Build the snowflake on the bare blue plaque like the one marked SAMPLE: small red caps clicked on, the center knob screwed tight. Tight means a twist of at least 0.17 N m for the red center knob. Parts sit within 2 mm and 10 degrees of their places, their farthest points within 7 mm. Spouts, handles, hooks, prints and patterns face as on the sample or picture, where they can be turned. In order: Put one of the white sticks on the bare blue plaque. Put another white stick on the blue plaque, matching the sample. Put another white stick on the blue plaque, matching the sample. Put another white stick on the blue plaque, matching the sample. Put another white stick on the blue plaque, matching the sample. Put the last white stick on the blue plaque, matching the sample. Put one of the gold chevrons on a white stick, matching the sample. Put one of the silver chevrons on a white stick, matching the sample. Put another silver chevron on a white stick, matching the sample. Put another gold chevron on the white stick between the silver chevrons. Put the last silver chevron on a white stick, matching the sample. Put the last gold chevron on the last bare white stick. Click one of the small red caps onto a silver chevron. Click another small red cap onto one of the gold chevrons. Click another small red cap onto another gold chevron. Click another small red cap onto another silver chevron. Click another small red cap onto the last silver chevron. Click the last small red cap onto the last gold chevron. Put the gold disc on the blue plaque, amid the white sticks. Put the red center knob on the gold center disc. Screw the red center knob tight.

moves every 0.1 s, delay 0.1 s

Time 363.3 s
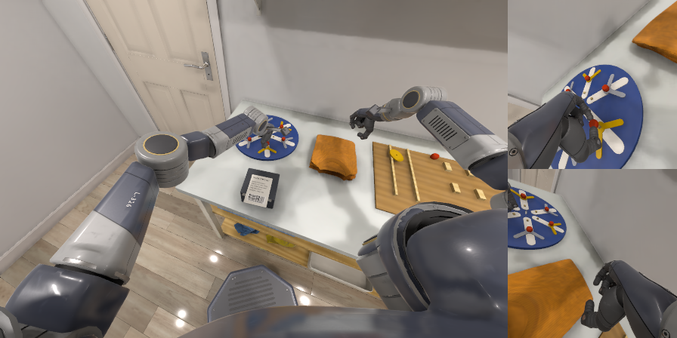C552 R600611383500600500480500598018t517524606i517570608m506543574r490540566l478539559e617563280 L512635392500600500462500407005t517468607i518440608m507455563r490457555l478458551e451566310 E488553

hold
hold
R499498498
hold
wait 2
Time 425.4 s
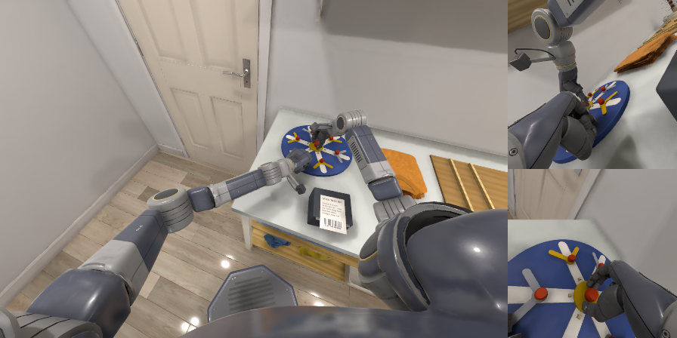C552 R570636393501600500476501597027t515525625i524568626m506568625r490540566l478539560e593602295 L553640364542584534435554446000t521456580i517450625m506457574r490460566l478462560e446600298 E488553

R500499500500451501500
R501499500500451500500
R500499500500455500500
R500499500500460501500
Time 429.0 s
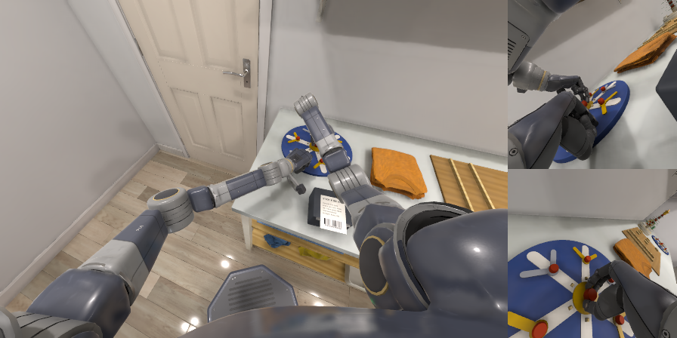C552 R571636393500600501600500492018t515529625i524561626m506563625r490543556l478542551e560595321 L553639364542584534435554446000t521456580i517449625m506457574r490460566l478462560e446600298 E488553

R500500498499525500500
R499500498499510500500 Li499496500
hold
R500500499
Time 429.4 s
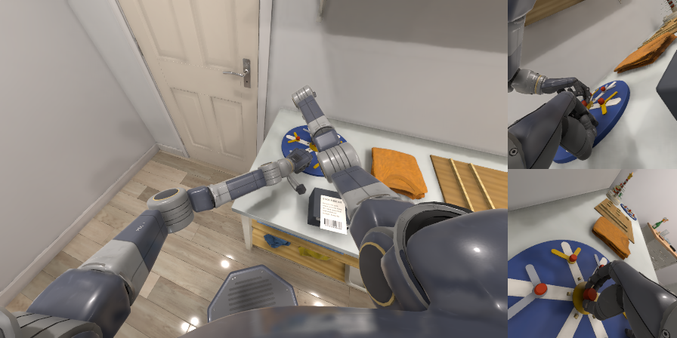C552 R571636393500600500593500462018t515529625i524561626m506563625r490543556l478542551e555588326 L553639364542584534435554446000t521456580i517450625m506457574r490460566l478462560e446600298 E488553

hold
Rt501513496m500495498
Rt500505499i499497499m500498499
Rt500499500i500501500m500501500
Rt500498500i500502500m500502500
Rt500497500i500503500m500503500
Rt500496500i500504500m500504500
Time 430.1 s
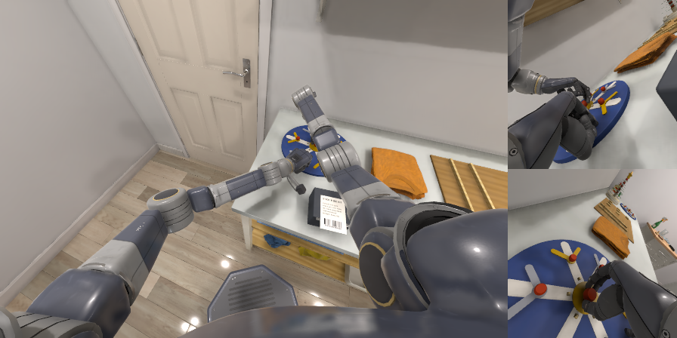C552 R571636393500600500593500462022t515527625i524563626m506565625r490543556l478542551e555587326 L553639364542584534435554446000t521456580i517450625m506457574r490460566l478462560e446600298 E488553

Rm500502500
Rt500499500i500504500r500499502l500499502
R500500500500499500500i500502500r500499503l500499503
R500500500500487500500t500501500i499501500r500498507l501498506e512513492
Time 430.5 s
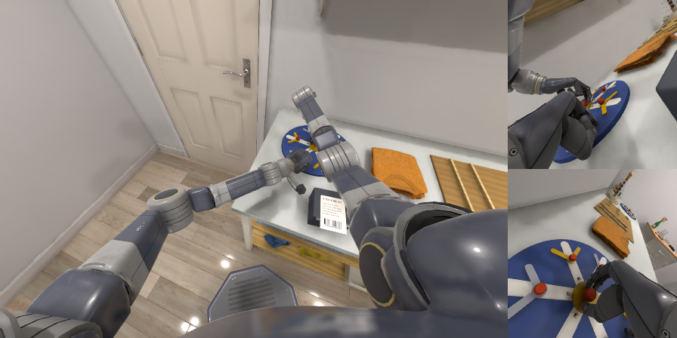C552 R571636393500600500593500463029t515524625i524568626m506568625r490542557l478541552e555588326 L553639364542584534435554446000t521456580i517450625m506457574r490460566l478462560e446600298 E488553

R501500500500472500500
R501501499500463501500r500500504l500500503
R500500499500456501500t500501500r500501503l500500502
R499500499500449500500r500500502
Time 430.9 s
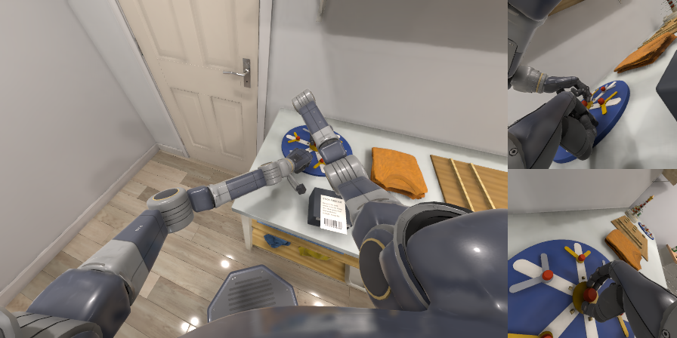C552 R571635393499600500600501505028t515525625i524568626m506568625r490541563l478540557e566601316 L553639364542584534435554446000t521456580i517450625m506457574r490460566l478462560e446600298 E488553

R499500500500445500500r500500502e533524464
R499500500500445500500l501500501
R499500499500445500500r500500501
R499500499501445501500e524507472 Li499497500
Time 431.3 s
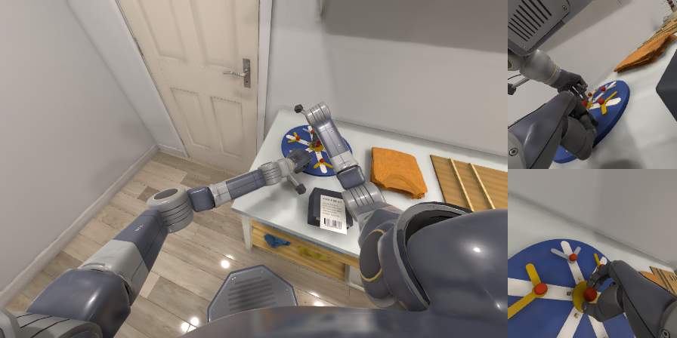C552 R571636393500600499565501576028t516525625i523568626m506568625r490541565l479539559e578610301 L553639364542584534435554446000t521456580i517450625m506457574r490460566l478462560e446600298 E488553

R500499500501446501500
R501499500500447501500
R501499500500448500500
R501499500501449501500
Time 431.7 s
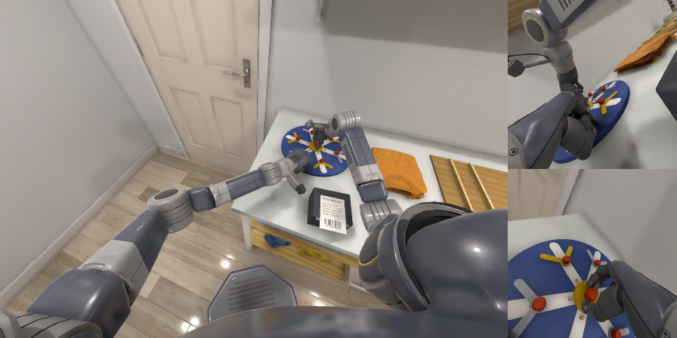C552 R570636393501600499490501599028t516525625i523568626m506568625r490541566l479539559e587608295 L553640364542584534435554446000t521456580i517450625m506457574r490460566l478462560e446600298 E488553

R501499500500449501500
R501499500500448501500
R500499500500451501500
R500499500500457500500 Li499496500
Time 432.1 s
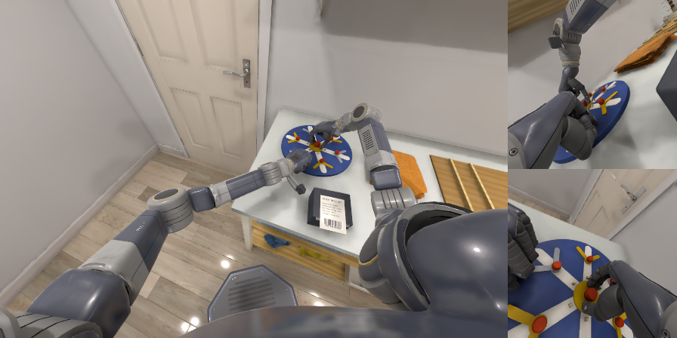C552 R571636393501600499424501565028t516525625i523568626m506568625r490541566l479539559e589596305 L553640364542584534435554446000t521456580i517450625m506457574r490460566l478462560e446600298 E488553

R500499500500461500500
R499498500501471500500
R499499499501486500500
hold
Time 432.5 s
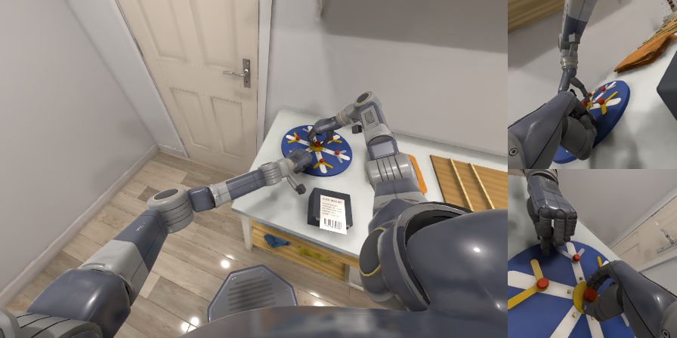C552 R571636393500600500402500521028t516525625i523568626m506568625r490541566l479539559e584585316 L553640364542584534435554446000t521456580i517450625m506457574r490460566l478462560e446600298 E488553

hold
R500500500
Li499496501
hold
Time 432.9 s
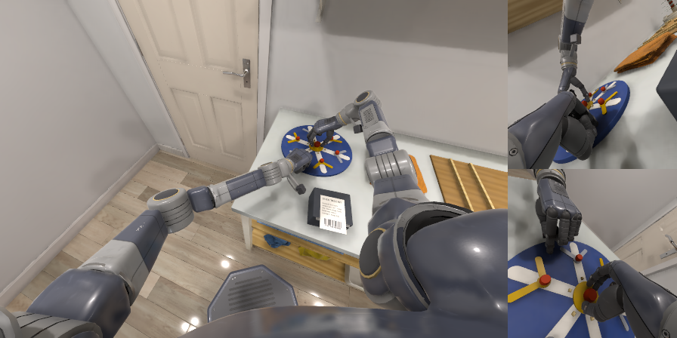C552 R571636393501600500402500520028t516525625i523568626m506568625r490541566l479539559e584585317 L553640364542584534435554446000t521456580i517450625m506457574r490460566l478462560e446600298 E488553

Rt499507500i500494500m500495500 Li499495501
hold
Rt500502500i500493500m500495500
Rt500500499i500493500m500499500
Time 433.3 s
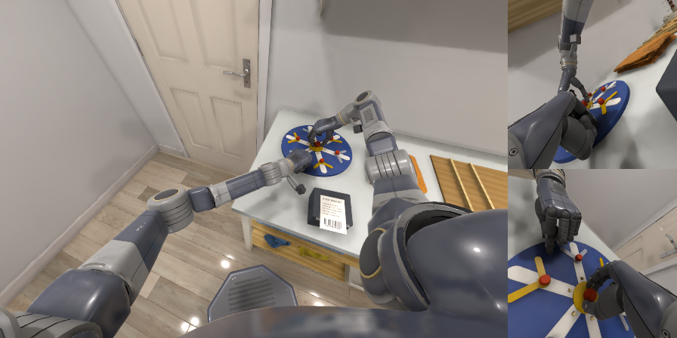C552 R571636393501600500402501520021t515528626i524563626m506565626r490541566l479539559e584585317 L553640364542584534435554446000t521456580i517449625m506457574r490460566l478462560e446600298 E488553

Rt500507498i500498499m500498499
Rt500513497i499497498m500496498r500500499l500500499
Rt501518496i499496498m500495498r500500497l500500497
Rt501516496i499495498
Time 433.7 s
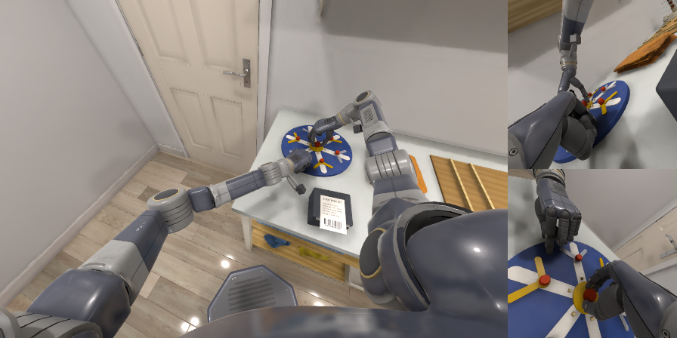C552 R571636393501600500402501520019t515528625i524562626m506564625r490541565l479540559e584585317 L553640364542584534435554446000t521456580i517449625m506457574r490460566l478462560e446600298 E488553

R500500500500508500500i499494498m500494498r500500497l501500497
R499500500500523500500r500500497e515523478
R499500500500533500500l501501498 Li499496501
R500500500500540500500t501515496r500500497l500500498
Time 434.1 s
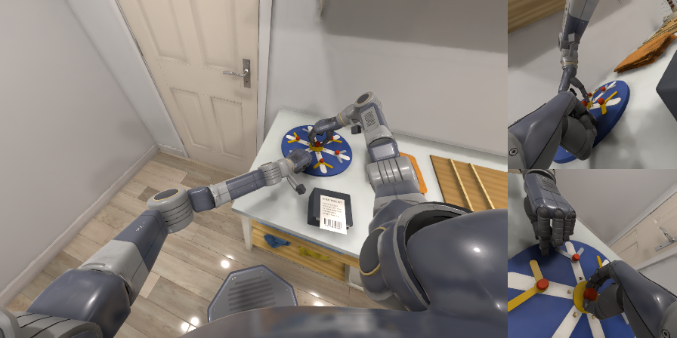C552 R571636393501600500409501541019t515529625i524562625m506564626r490540561l479540555e589593308 L553640364542584534435554446000t521456580i517449625m506457574r490460566l478462560e446600298 E488553

R499500500500547500500t501516495i499493498m500493497l500500498
R498500500500551501500r500501497l500500498e495534471 Li500497500
R499500500500552501500l500501498 Li500498500
R499500501500553500500r500501498
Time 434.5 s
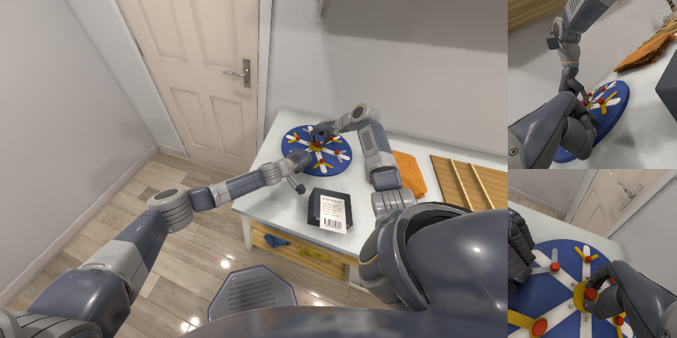C552 R571636393500600499457501590018t514530625i524562625m506564625r490541558l479540553e587607296 L553639364542584534435554446000t521456580i517449625m506457574r490460566l478462560e445600298 E488553

R500500501500553500500
R500500500500553500500
R500500500500554500500t502515496r499501499l500501499
R500500500499556499500
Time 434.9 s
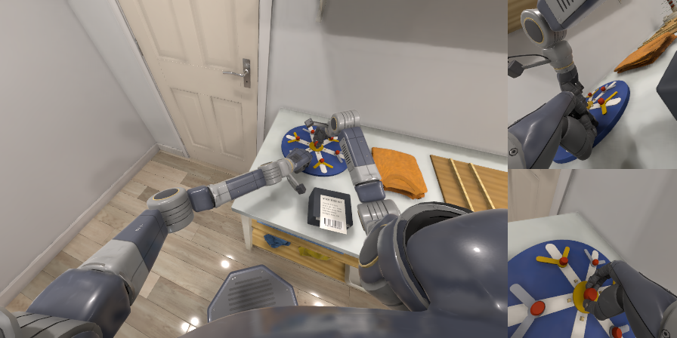C552 R571636393499600500534500594018t515530625i524562625m506565625r490541557l478541552e579611298 L553639364542584534435554446000t521456580i517450625m506457574r490460566l478462560e446600298 E488553

R500500500499556499500
R500500501499556500500e473480537
R500500500499556500500
R500500499499554499500
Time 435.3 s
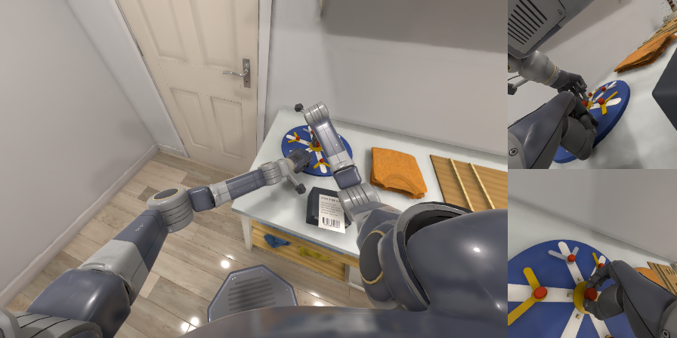C552 R571635393499600500593501538018t515530625i524562625m506565625r489542556l478542551e568604313 L553639364542584534435554446000t521456580i517450625m506457574r490460566l478462560e446600298 E488553

R500500499499547500500
R500500499499540500500 Li499497500
R499500499500532500500 Li499497500
R499500499500518500500
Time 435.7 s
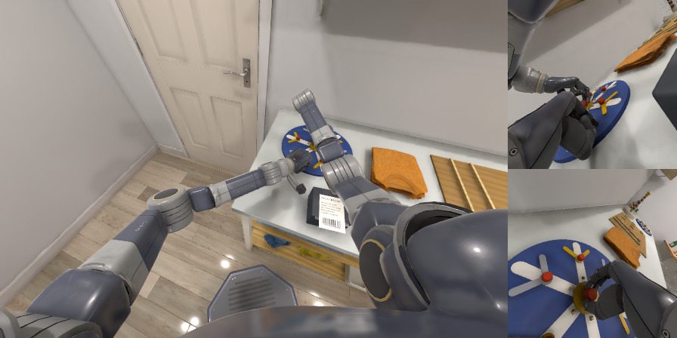C552 R571635393500600500596500472018t515530625i524562625m506565625r489542556l478542551e556590325 L553639364542584534435554446000t521456580i517450625m506457574r490460566l478462560e446600298 E488553

hold
hold
Rt502513496r500501500
Rt501506499i499497499m500497499
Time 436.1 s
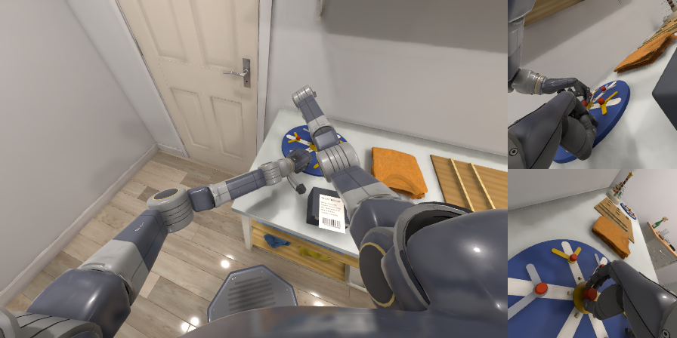C552 R571635393500600500593500463018t515530625i524562626m506565625r489542556l478542551e554588326 L553639364542584534435554446000t521456580i517450625m506457574r490460566l478462560e446600298 E488553

Rt500499500i500501500m500501500r500499500
Rt500498500i500502500m500502500r500499500
Rt500497500i500502500m500503500 Li499496500
Rt500496500i500503500m500503500
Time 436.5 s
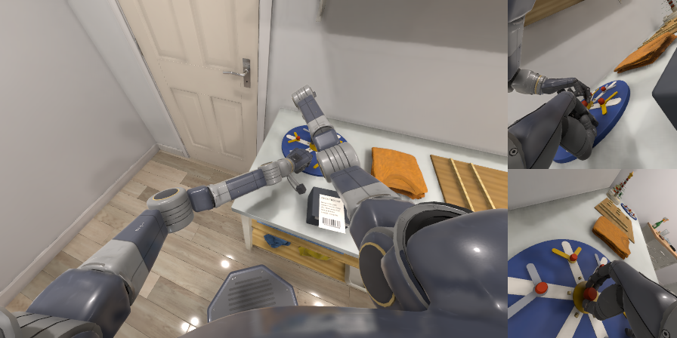C552 R571635393500600500593500463023t515528625i524565626m506567626r490542556l478542551e554588326 L553639364542584534435554446000t521456580i517450625m506457574r490460566l478462560e446600298 E488553

Ri500503500
Rm500500499
Rm500499500r500500503l500499503
R501499500500489500500m500499500r500499504
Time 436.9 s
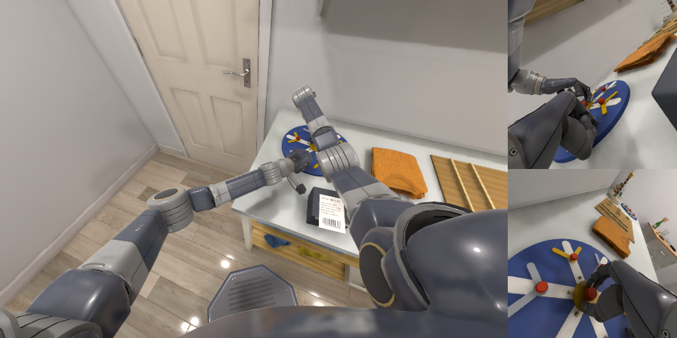C552 R571636393500600500593500463028t515525625i524568626m506569625r490542556l478542551e555588326 L553639364542584534435554446000t521456580i517450625m506457574r490460566l478462560e446600298 E488553

R501499500500474500500t500501500r500497504l501498506
R500500499500466500500r500499506e525530477
R500501499500458500500l500500503
R500501499500450500500l500500502
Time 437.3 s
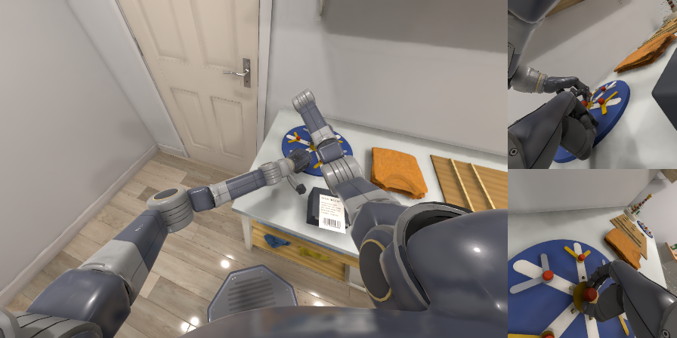C552 R571635393500600500600500502028t515525625i524568626m506568625r490540563l478539557e564601316 L553639364542584534435554446000t521456580i517450625m506457574r490460566l478462560e446600298 E488553

R499500499500446500500r500500502
R498499500500445500500e529520465
R499500500500445500500l501500501
R500500499500445501500
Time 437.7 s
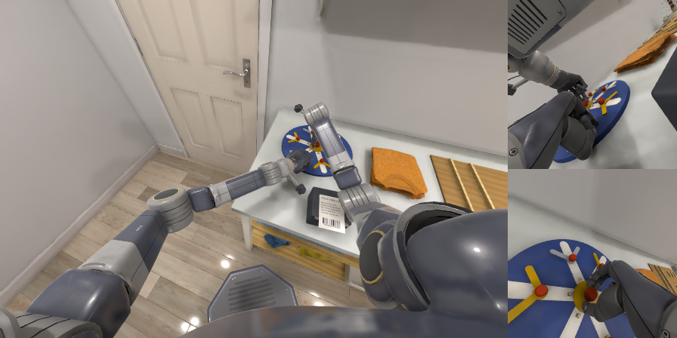C552 R571636393500600499568500574027t515526625i524568626m506568625r490540566l478539559e577610301 L553640364542584534435554446000t521456580i517450625m506457574r490460566l478462560e446600298 E488553

R500499499500446501500
R502505497500447501500e522497487
R504504498500447501500 Li500499500
R504499500501447501500
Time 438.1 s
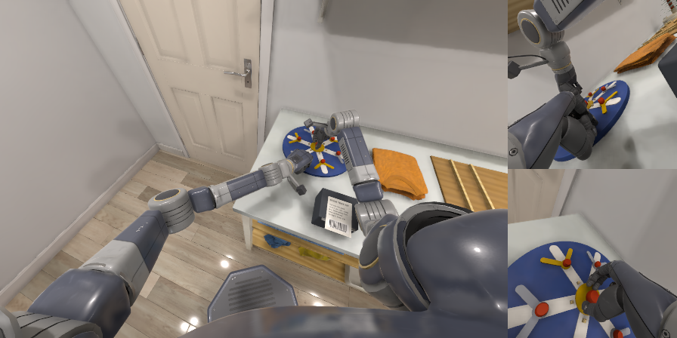C552 R571636393501600499494501600027t515526625i524568626m506568625r490540566l479540559e586609295 L554639364542584534435554446000t521456580i517449625m506457574r490460566l478462560e446600298 E488553

R500499501500447501500
R499499501500447501500
R500498500500450500500
R501498499501456500500
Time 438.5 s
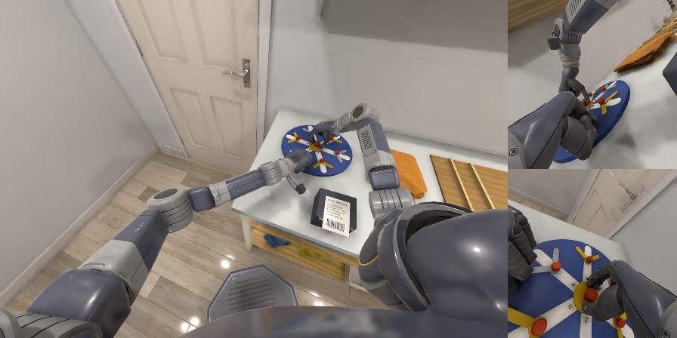C552 R571636393501600499425501566028t516525625i524568626m506568625r490540566l479540559e588597306 L553639364542584534435554446000t521456580i517450625m506457574r490460566l478462560e446600298 E488553

R500499499501461501500
R499499499500470501500
R499499500500485500500
hold
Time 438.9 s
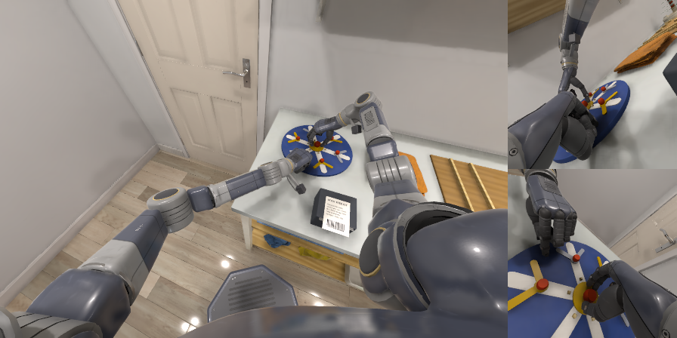C552 R570635393500600500402500521028t516525625i524568626m506568625r490540566l479540559e583585317 L553639364542584534435554446000t521456580i517450625m506457574r490460566l478462560e446600298 E488553

Rt499501499
Rt498501499
R501500499 Li499496500
R501500499
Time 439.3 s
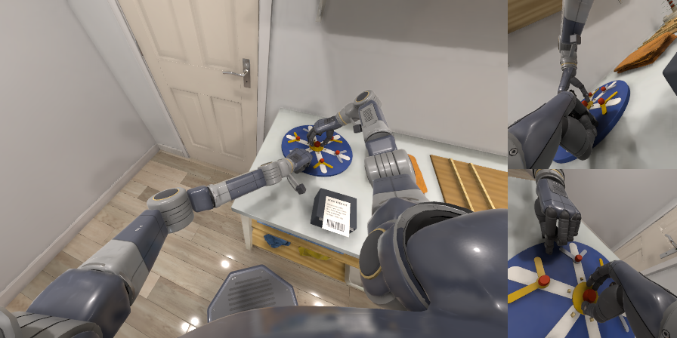C552 R571636393500600500402500520028t516525624i524568626m506568625r490540566l479540559e583585317 L553639364542584534435554446000t521456580i517450625m506457574r490460566l478462560e445600298 E488553

R501500499t499501500
hold
hold
R500500500t500505500i499494500m500495500
hold
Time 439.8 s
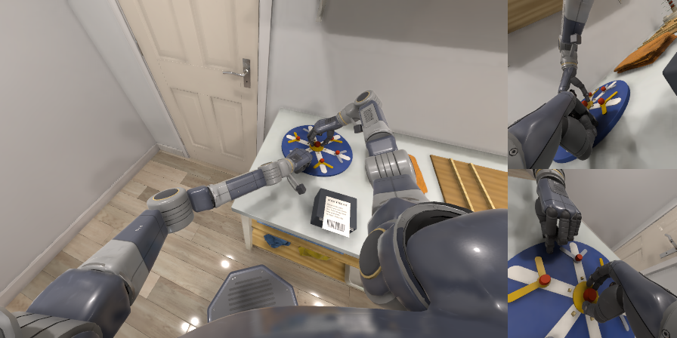C552 R571636393500600500402500520027t515526624i524568626m506568625r490540566l479540559e583585317 L553639364542584534435554446000t521456580i517450625m506457574r490460566l478462560e446600298 E488553

Rt501500500i500493500m500495500
Rt500501500i500498500m500499500
Rt500507499i500497499m500498499
Rt500513497i499495498m500496498r500500497l500500498
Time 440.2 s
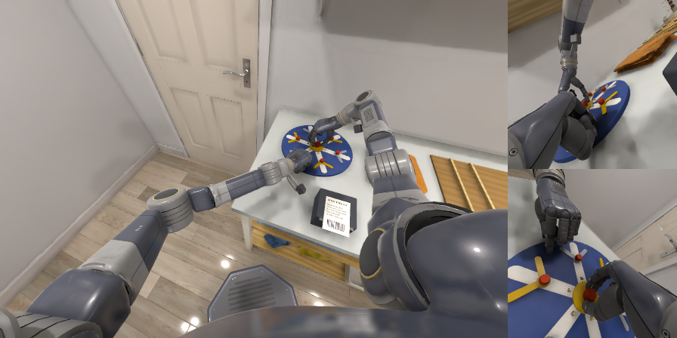C552 R571636393500600500402500520022t515526625i524563626m507564626r490540566l479540559e583585317 L553639364542584534435554446000t521456580i517450625m506457574r490460566l478462560e446600298 E488553

Rt501515496i499494498m499494498
Rm499494498r500500497l501500497
R500500500500506500500t501514496i499492498m500493498r500500497
R500500500500520500500l501501498
